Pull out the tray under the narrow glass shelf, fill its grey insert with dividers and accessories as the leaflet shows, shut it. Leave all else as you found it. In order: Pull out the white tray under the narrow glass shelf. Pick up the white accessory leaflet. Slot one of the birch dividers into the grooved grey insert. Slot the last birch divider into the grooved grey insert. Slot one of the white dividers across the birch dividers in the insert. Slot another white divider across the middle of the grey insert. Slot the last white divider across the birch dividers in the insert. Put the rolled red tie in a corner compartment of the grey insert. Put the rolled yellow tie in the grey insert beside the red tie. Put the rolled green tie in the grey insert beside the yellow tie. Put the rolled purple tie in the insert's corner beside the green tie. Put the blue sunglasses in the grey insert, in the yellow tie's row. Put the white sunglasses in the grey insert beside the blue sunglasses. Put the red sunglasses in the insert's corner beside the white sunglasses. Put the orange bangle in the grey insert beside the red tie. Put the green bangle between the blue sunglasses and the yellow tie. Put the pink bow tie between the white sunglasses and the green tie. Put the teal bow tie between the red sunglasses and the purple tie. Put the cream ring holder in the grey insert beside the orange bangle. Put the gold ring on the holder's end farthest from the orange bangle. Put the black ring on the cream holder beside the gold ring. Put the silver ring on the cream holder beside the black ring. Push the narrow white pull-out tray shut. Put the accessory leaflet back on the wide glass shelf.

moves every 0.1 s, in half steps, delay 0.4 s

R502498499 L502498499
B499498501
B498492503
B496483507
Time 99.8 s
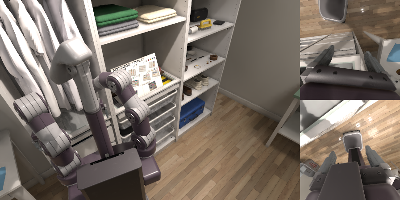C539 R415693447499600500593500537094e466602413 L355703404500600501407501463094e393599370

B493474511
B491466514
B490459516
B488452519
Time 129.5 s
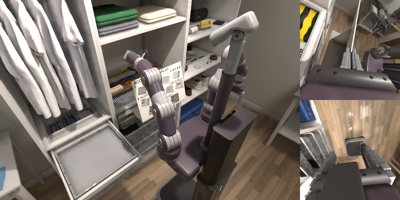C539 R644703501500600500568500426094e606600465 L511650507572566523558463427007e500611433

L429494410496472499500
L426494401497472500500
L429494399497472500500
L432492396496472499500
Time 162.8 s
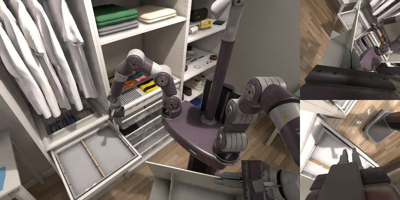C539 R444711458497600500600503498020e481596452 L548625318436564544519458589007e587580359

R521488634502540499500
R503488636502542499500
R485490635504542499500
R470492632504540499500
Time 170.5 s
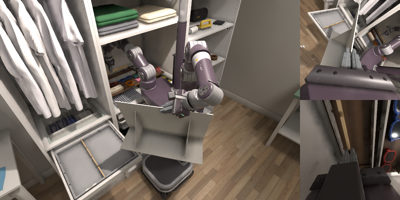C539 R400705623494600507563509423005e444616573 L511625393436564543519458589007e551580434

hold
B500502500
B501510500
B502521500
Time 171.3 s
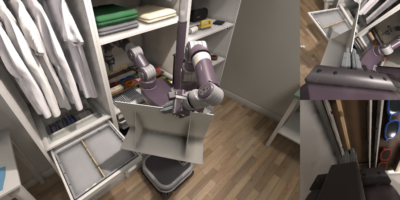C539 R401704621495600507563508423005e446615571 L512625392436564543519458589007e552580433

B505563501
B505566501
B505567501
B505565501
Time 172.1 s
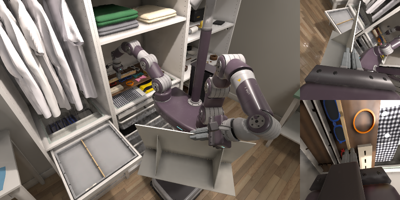C539 R429703580494600507564509423005e476615528 L541625351436564543518458589007e582580390

B502533501
B502523501
B501511500
hold
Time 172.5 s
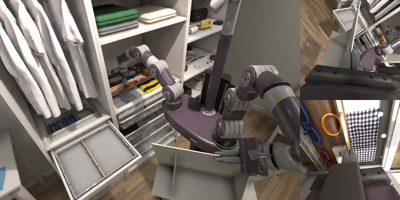C539 R441703562494600507564509423005e486615513 L554625333436563543518458589007e593580376

hold
hold
hold
hold
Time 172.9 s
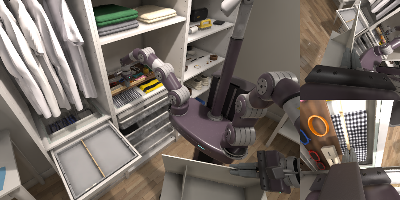C539 R448703553494600507564509424005e492615505 L561625324436563543518458589007e599580367

hold
hold
hold
R522498449499484498500 L502498499
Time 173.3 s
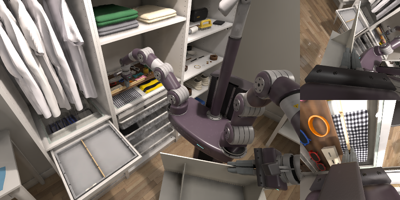C539 R447704554494600507564509423005e492615505 L560625326436564543518458589007e599580367

R545498398499468498500
R557496373501464497500
R556496371499464496500
R553498376498462494500
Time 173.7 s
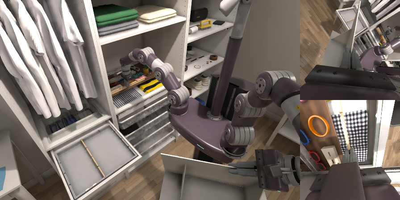C539 R447703554494600507564509424005e492615505 L560625325436564543518458589007e599580367

R554502378496462495500
R552502377496462495500
R547502376499460496500
R540504372499458496500
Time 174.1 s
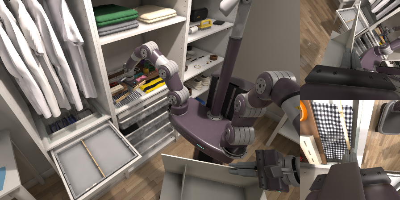C539 R457704530494600507581509442005e498600492 L560625325436563543518458589007e599580367

R532506368496458495500
R519510368496460495500
R507514370497462497500
R489518371496464499500
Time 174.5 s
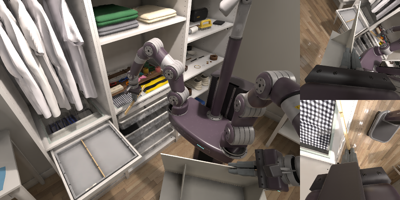C539 R468705500496600506596506471005e505590474 L560625325436564543518458589007e599580367

R473520374496462499500
R460522378495462497500
R446524383495460497500
R429528392496460499500
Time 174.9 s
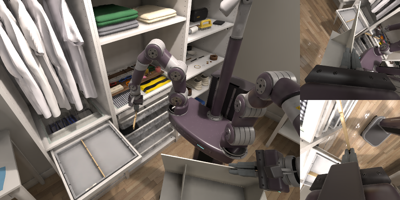C539 R471707476497600505600503496005e506589464 L560625325436564543518458589007e599580367

R416530400496460499500
R405528412496462499500
R399528425496462499500
R402528436496464501500
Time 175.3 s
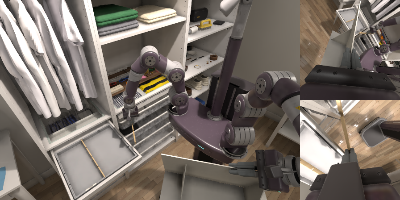C539 R463712450498600503597501525005e497594451 L560625325436564543518458589007e599580367

R418528446496470501500
R447528466499482503500
R474524485
R492514496499498503500
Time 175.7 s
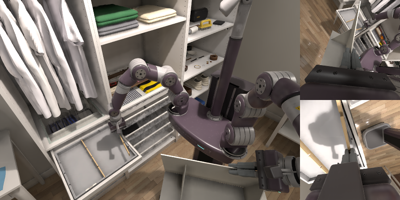C539 R443718431500600501586499551005e484605441 L560625325436564543518458589007e599580367

hold
hold
hold
hold
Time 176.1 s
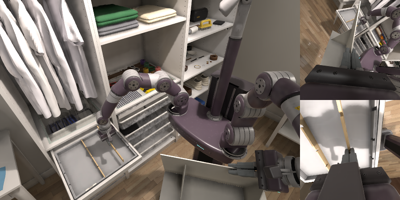C539 R431724423500600501578500563005e476616436 L560625325436564543518458589007e599580367

hold
hold
R501498504
hold
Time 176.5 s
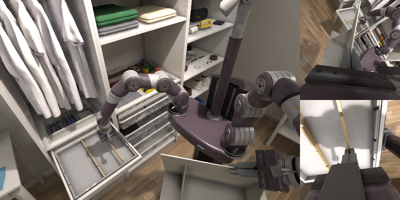C539 R431725423499600500577501563005e476616436 L560625325436564543518458589007e599580367

hold
hold
hold
hold
hold
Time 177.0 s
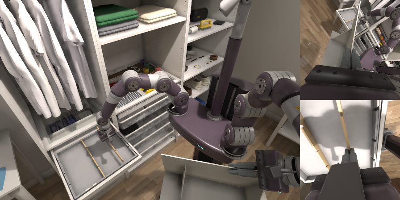C539 R431725423499600500577500563005e476616436 L560625325436564543518458589007e599580367

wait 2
R504508501
R504518501
R504522501
R503522501498500501500
R501522502
R501524502
R501524502
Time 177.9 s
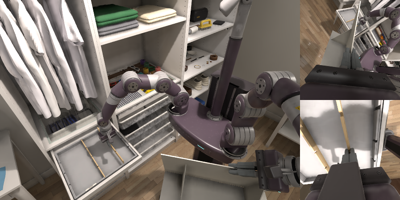C539 R431728423499600500577500563005e475617436 L560625325436564543518458589007e599580367

R503520501
R503512501
hold
hold
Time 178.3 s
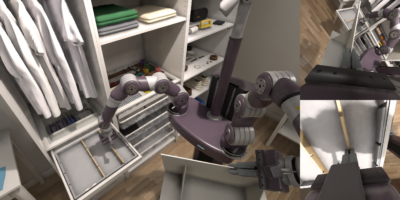C539 R431734423499600499577501563005e473622435 L560625325436564543518458589007e599580367

hold
hold
hold
hold
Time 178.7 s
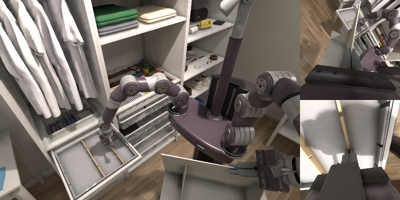C539 R431735423498600500577501563005e473623435 L560625325436564543518458589007e599580367

R503504501499500498512
hold
hold
hold
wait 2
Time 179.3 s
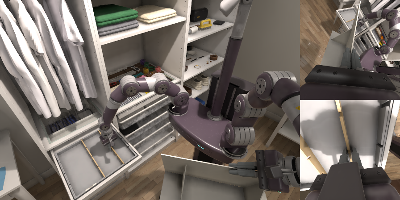C539 R431736423499600500577501564017e472624435 L560625325436564543518458589007e599580367

hold
hold
R500458500
R504418505500502500500
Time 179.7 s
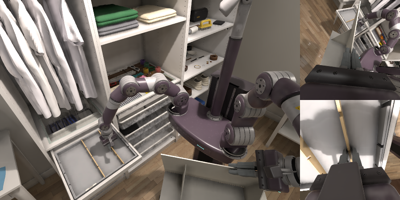C539 R431736423499600500577501563017e472623435 L560625325436564543518458589007e599580367

R516410531500512500500
R530424562500524500500
R544446593499536498500
R553466615501546497500
R556476625501548497500
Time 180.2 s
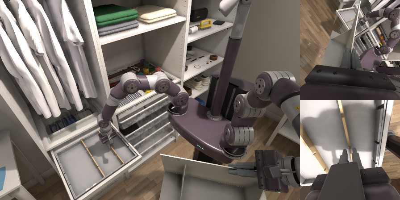C539 R431727423499600500578501563017e475617436 L560625325436564543518458589007e599580367

R558478624501548497500
R560480624501548497500
R562482623501548497500
R562484623501550497500
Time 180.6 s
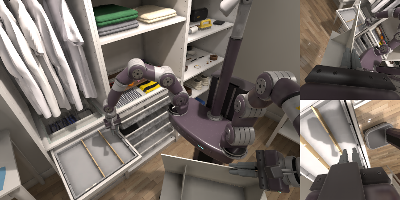C539 R439715441499600499591501542017e483604448 L560625325436564543518458589007e599580367

R562486625502552499500
R560486626504550499500
R558488624503552497500
R554490626503556497500
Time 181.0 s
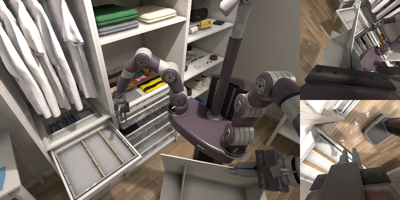C539 R451711467499600499600501508017e491597462 L560625325436564543518458589007e599580367

R545490630501558497500
R527490634501552497500
R511490635503546497500
R490492635504544499500
